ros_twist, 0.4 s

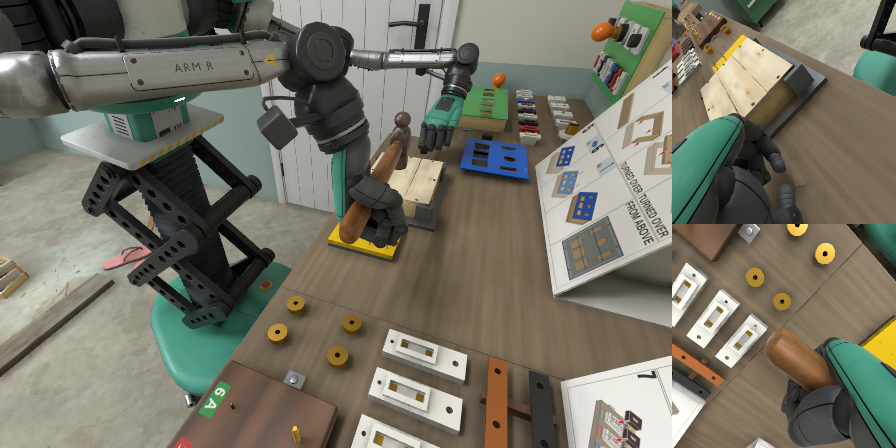R 618 -198 937, 90 4 -43, -43 -3 -90, 0, tips 19 65 97, 20 42 63, 6 42 64, -11 38 61, -21 34 59. L 570 281 819, 0 -1 -100, 24 97 -1, 5, tips 18 -33 106, 18 -61 108, 6 -44 74, -10 -40 66, -21 -39 60. Base. Camera 645 -493 1185, -31 72 -62, 92 38 -2

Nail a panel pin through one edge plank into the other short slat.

right_twist: {linear: {x: 0.000, y: 0.000, z: 0.000}, angular: {x: 0.00, y: 0.00, z: 0.00}}
right_gripper: {position: 0.000}
right_thumb: {thumb_x: 0.000, thumb_y: 0.000, thumb_z: 0.000}
right_index: {index_x: 0.000, index_y: 0.000, index_z: 0.000}
right_middle: {middle_x: 0.000, middle_y: 0.000, middle_z: 0.000}
right_ring: {ring_x: 0.000, ring_y: 0.000, ring_z: 0.000}
right_little: {little_x: 0.000, little_y: 0.000, little_z: 0.000}
left_twist: {linear: {x: 0.000, y: -0.001, z: -0.001}, angular: {x: 0.00, y: -0.02, z: -0.35}}
left_gripper: {position: 0.005}
left_thumb: {thumb_x: 0.000, thumb_y: 0.000, thumb_z: 0.000}
left_index: {index_x: 0.000, index_y: 0.000, index_z: 0.000}
left_middle: {middle_x: 0.000, middle_y: 0.000, middle_z: 0.000}
left_ring: {ring_x: 0.000, ring_y: 0.000, ring_z: 0.000}
left_little: {little_x: 0.000, little_y: 0.000, little_z: 0.000}
cmd_vel: {linear: {x: 0.000, y: 0.000}, angular: {z: 0.000}}
